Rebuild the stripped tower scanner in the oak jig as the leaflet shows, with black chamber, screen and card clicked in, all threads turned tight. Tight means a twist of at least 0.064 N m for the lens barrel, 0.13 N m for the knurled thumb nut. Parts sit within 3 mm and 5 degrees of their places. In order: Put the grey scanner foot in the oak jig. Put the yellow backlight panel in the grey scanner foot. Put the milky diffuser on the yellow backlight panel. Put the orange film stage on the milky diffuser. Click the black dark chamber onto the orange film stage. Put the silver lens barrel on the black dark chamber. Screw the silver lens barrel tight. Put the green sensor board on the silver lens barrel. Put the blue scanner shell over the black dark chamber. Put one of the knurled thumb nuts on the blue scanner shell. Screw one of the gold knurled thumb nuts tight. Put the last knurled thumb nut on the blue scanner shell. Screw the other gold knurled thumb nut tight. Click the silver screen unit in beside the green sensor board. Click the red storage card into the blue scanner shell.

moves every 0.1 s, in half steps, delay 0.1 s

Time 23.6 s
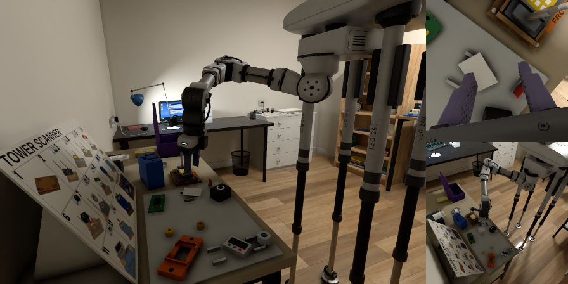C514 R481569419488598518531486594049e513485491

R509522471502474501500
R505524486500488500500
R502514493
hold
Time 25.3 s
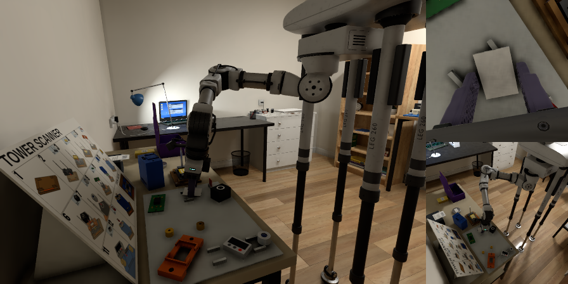C514 R480585414484597518510483598045e508494484

hold
hold
R500500500500500500495
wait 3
R500500500500500500495
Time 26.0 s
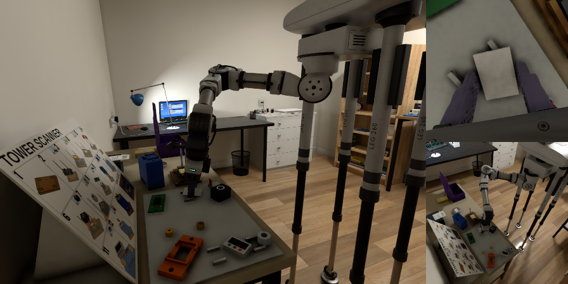C514 R480585414484597518509483598040e508494484

hold
R500496500
R501478502500500500495
R499456504500502500500
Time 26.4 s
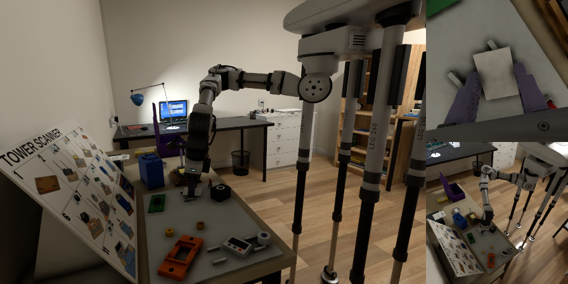C514 R480585414484597518509483598039e508494484

R498432509499508498500
R496414516499514498500
R493408529498524499500
R490414542495538497500
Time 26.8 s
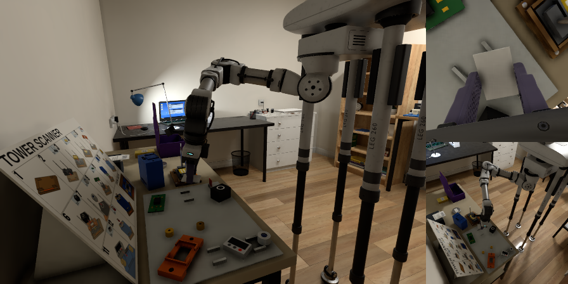C514 R480571415485597519515484598039e511486487

R486428555495550495500
R482442565493558496500
R479450570491562496500
R479454570491564498500
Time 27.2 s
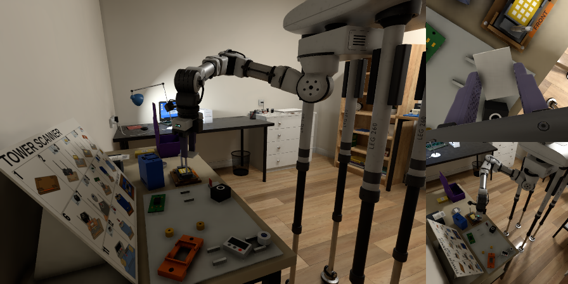C514 R477553429495598517552488584039e520477499

R479458570492564500500
R481468567492562500500
R481504561492558500500
R481542553492550502500
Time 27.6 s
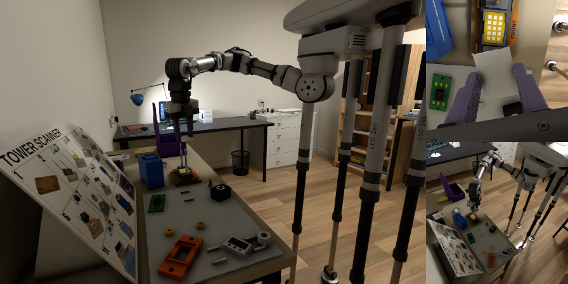C514 R473546442502599512582492556039e526475506

R486576535496532501500
R494592516499516502500
R497598505
R499590502
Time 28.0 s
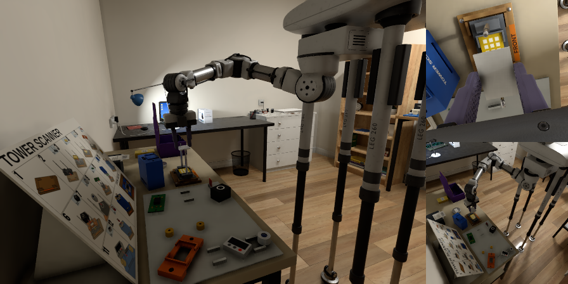C514 R470560450504600507594494533039e528482510

R500570500
R500546500
R500524500
R500510500
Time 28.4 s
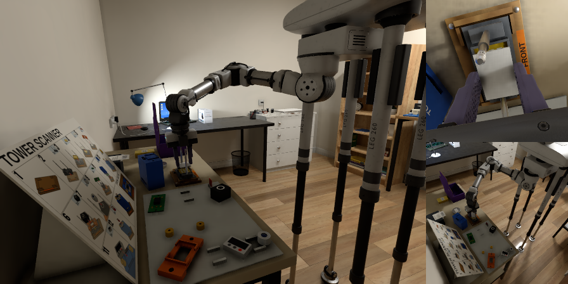C514 R470576450503600507594495533039e525490510

hold
hold
hold
R500506500
R500512500
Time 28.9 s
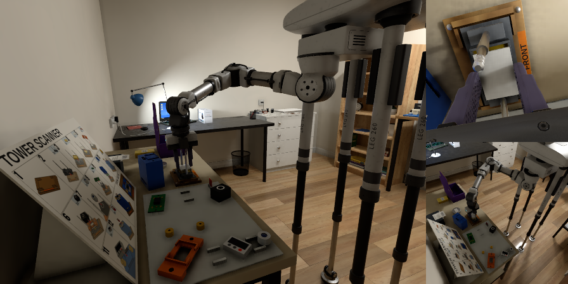C514 R470577450503600507594495533039e525490510

R500512500
R500508500
R498504501
R494502502
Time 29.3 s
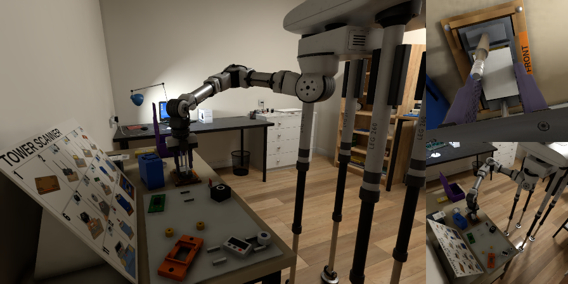C514 R470579450503600507594495533039e525492510

R495502503
R497502503
R498502501
R500504500501500504500
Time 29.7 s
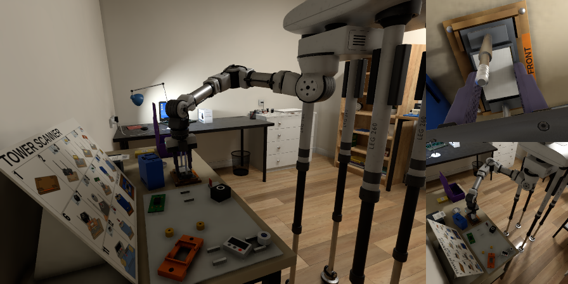C514 R469580451503600507594495533039e525492510

R502506499503500510500
R504504499503500512500
hold
R502502499501500502500
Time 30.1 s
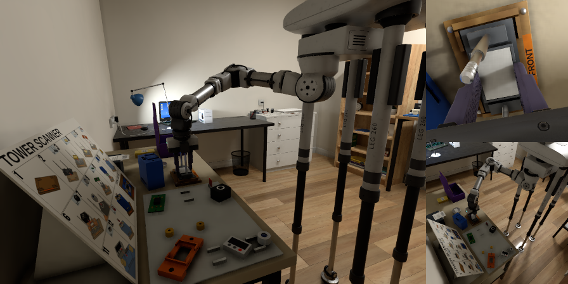C514 R470580450497600509594500533039e525491511

hold
hold
R500500500500500500525
hold
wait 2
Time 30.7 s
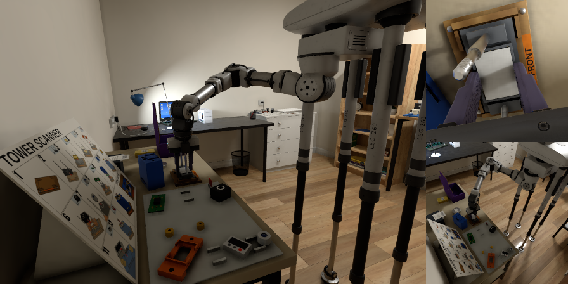C514 R470580450496599510594500533039e525491511

hold
hold
hold
hold
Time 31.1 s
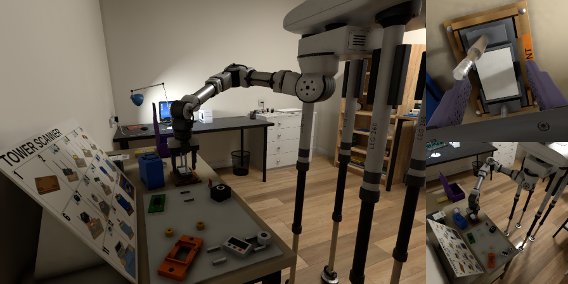C514 R470580450496599509594500533064e525491511

R499490498
R501468496
R502446483500502500500
R505432464499508498500
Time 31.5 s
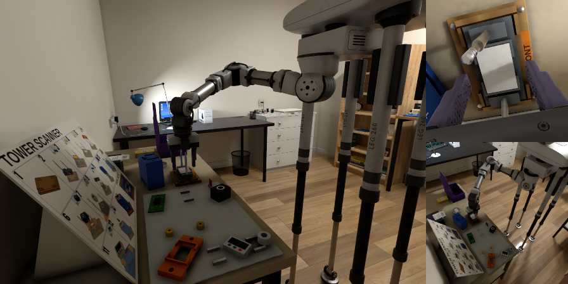C514 R470576450496599509594501533064e526489511

R508442436498512499500
R508466413498516499500
R511488400498518499500
R510500396498518499500
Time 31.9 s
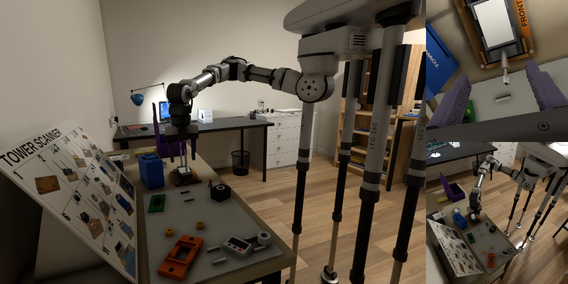C514 R471566434498600508597500523064e522484504

R512504396498518501500
R512506397496518501500
R512506397496518499500
R510506396496518499500e464520427
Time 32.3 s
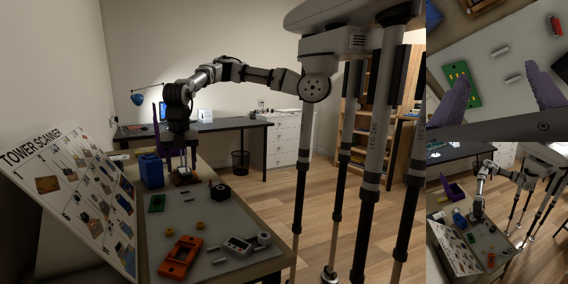C514 R474566412499600507600500510064e512485489

R510504396496518501500
R512504396496518501500
R512506396496518501500
R510506396496520501500
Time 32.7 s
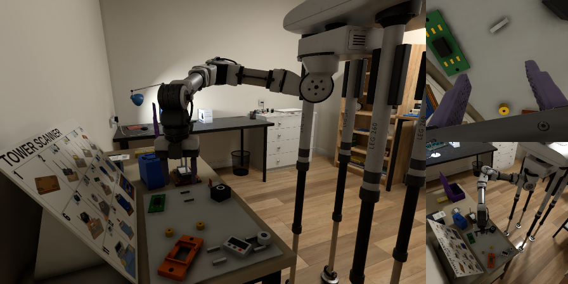C514 R476568389500600504600500496064e505488472

R510504396496520501500
R510504398496518501500
R510504398496518501500
R510504396496518501500
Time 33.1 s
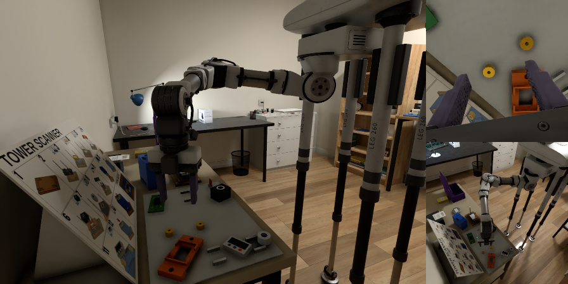C514 R478569364500600502598500479064e501492448

R510506398496518501500
R512506404496518501500
R509512423498514501500
R504522453498508501500
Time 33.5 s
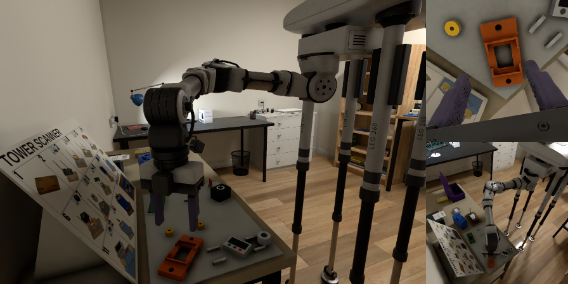C514 R479570345500600500595500468064e502495433

R501524479
hold
R499502498
hold
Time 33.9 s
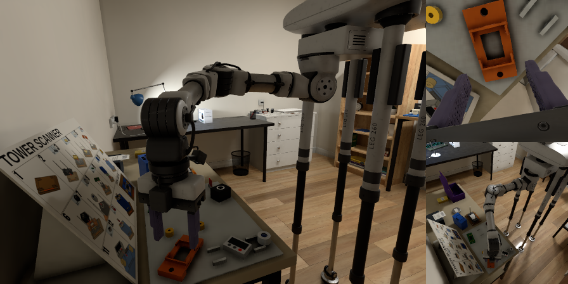C514 R480574341500600500594500466064e503498426

hold
hold
R501512510
R504526515
R504540515
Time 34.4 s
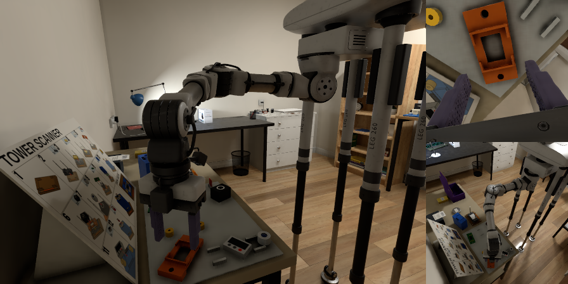C514 R480576342500600499594500466064e503498427

R503548510
R501542504
R500528500
R500516500
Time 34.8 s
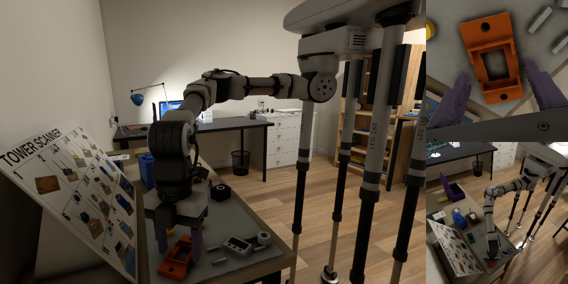C514 R480585344500600499594500466064e503503428

R500508500
hold
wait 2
R500500500500500500493
hold
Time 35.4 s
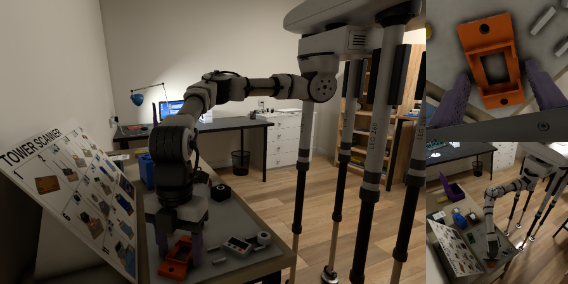C514 R480586344500600499594500466064e503503428

hold
R500500500500500500493
hold
R500500500500500500493
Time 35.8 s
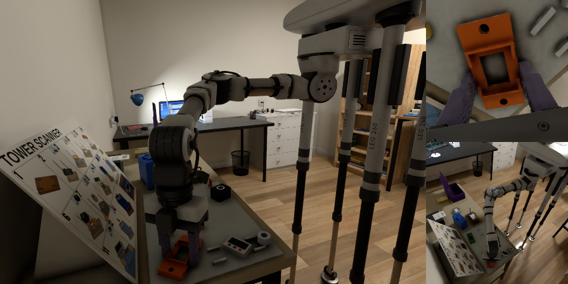C514 R481586344500600499594500466051e503503428

hold
hold
R501488502
R500466506500500500493
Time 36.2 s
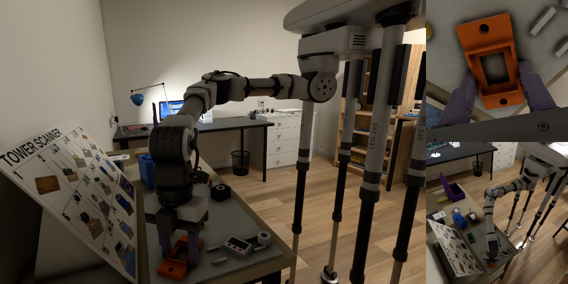C514 R481586344500600499594500466049e503503428

R497448521500496500500
R495438545500492500500
R494442570500486500500
R490456587500484500500
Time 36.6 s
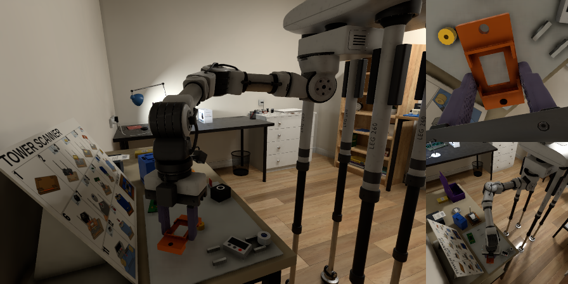C514 R480574351499600499595501470049e502497435

R490468596502482499500
R489472600502482499500
R489472600502482499500
R489470598499482498500
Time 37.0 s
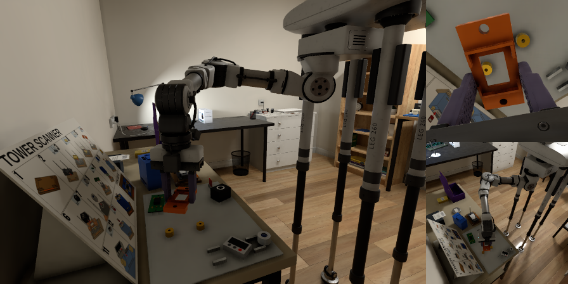C514 R478566374499600499599501485049e502489460

R489472598499482498500
R489472598502482499500
R489472598502480499500
R489472598500480500500
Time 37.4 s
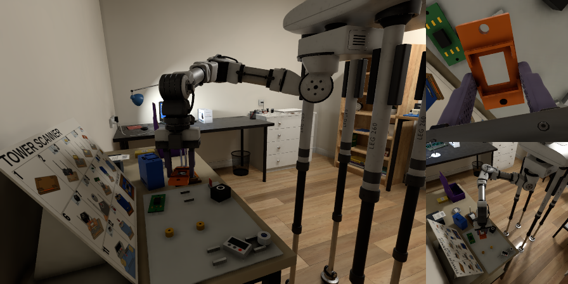C514 R476561393500600499600500497049e506486474

R489470598500482500500
R491470600502482499500
R491470598501482498500
R489472598499482498500
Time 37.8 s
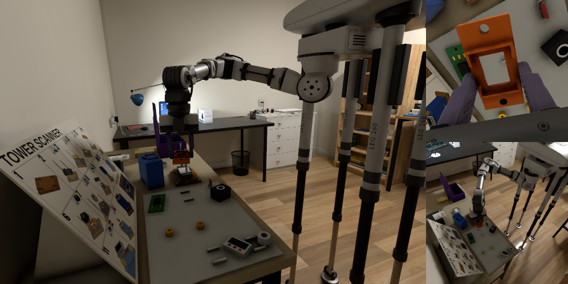C514 R474554414500600499599500512049e514483492

R489472598500482500500
R489472598502482499500
R488476594502482499500
R489488590500484500500
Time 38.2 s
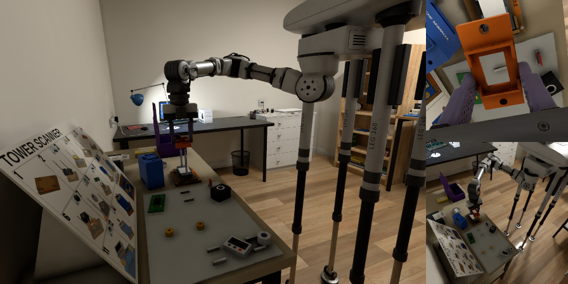C514 R471547438501600499596500527049e527481509

R491506569500488500500
R496524538
R499528513502498499500
R501518502
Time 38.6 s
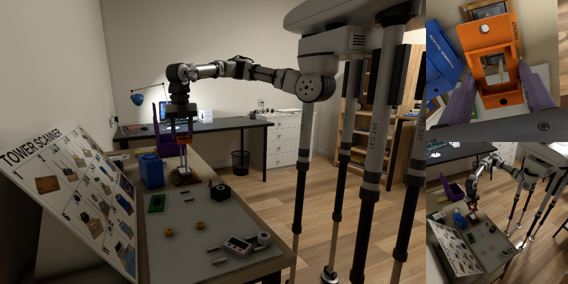C514 R471550448501600499595500532049e531483514

hold
hold
hold
R498514501498498501500
R498530501
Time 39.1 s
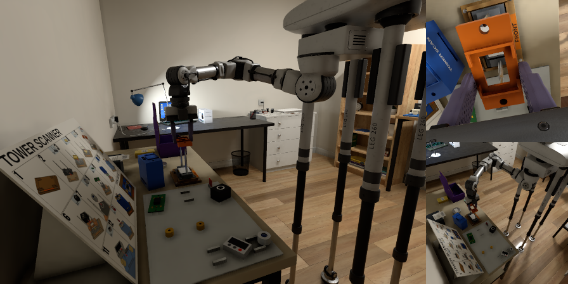C514 R471552448501600499595500533049e531484514

R500538500
R502538499
R500532500
R500522500
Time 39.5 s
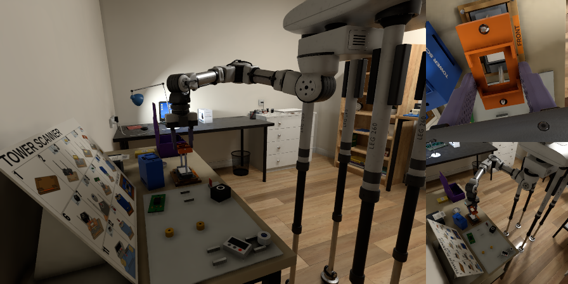C514 R471560448501600498594500533049e530488515

R500512500
hold
hold
hold
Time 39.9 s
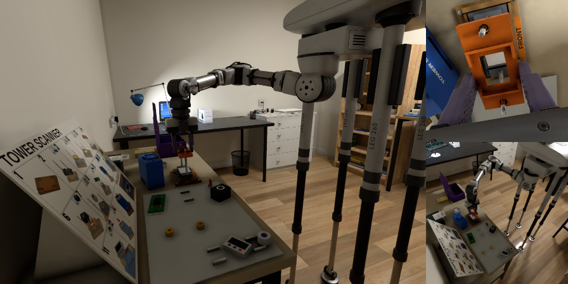C514 R471562448501600499594500533049e530489515

R500516500
R500534500
R500548500
R498552501
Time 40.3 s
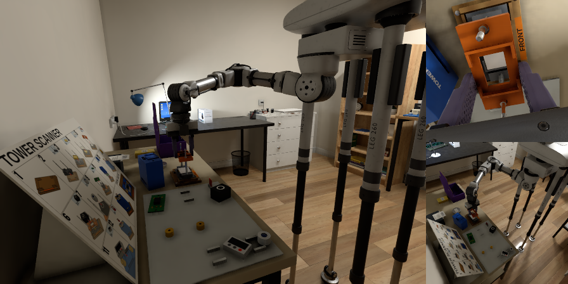C514 R471567448501600499594500533049e530491515

R500548500
R500540500
R500528500
R500518500
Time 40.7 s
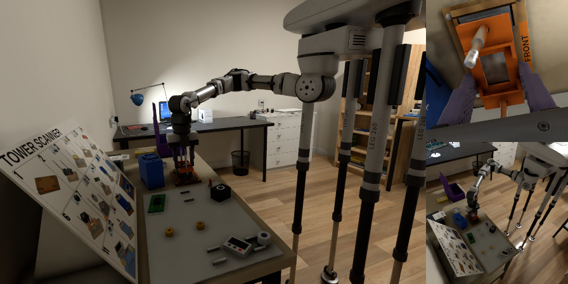C514 R471577448501600499594500533049e528497514

R500510500
hold
hold
R500500500500500500510
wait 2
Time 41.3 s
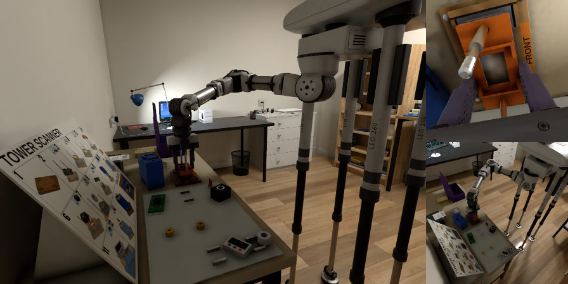C514 R471579448501600499594500533049e528497514

hold
hold
hold
R500490500
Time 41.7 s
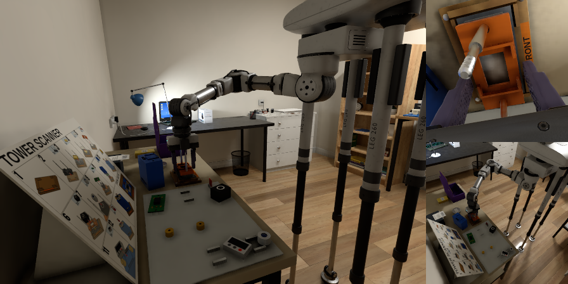C514 R471579448501600499594500533059e528497514

R500468500
R503442497500504500500
R508420490500508500500
R517412479500518500500
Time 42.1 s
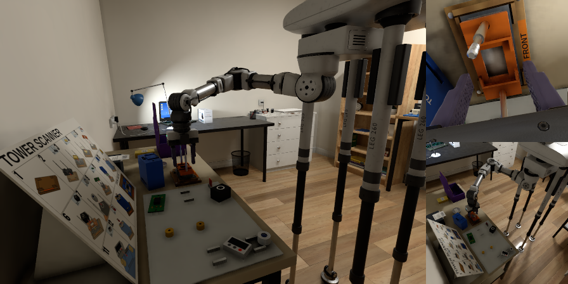C514 R471572448500600499595500532059e529494515

R526414464500528500500
R538430449499540498500
R549454433499552498500
R556478423500562500500
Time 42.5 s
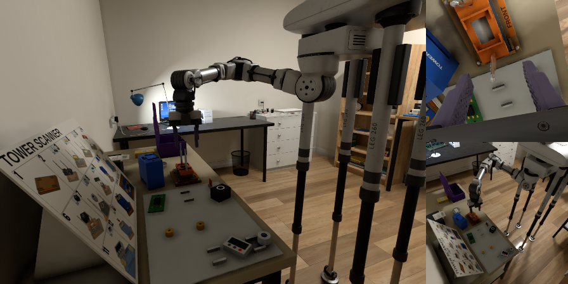C514 R477553438500600498600500507059e529481511

R559494418500566500500
R560504420500566500500e472482458
R560506420500566500500e465510460
R556514421500564500500e459516455
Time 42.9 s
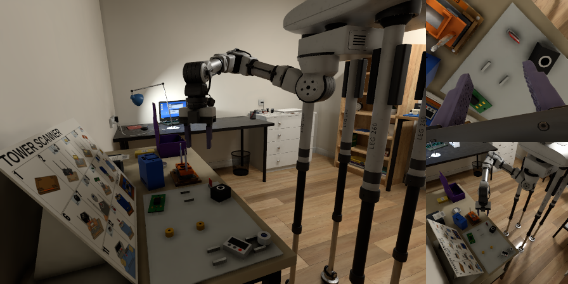C514 R488551423499600499594500466059e525476504

R553530426499560498500
R544552441500550500500
R529572461500534500500
R513572480498518501500
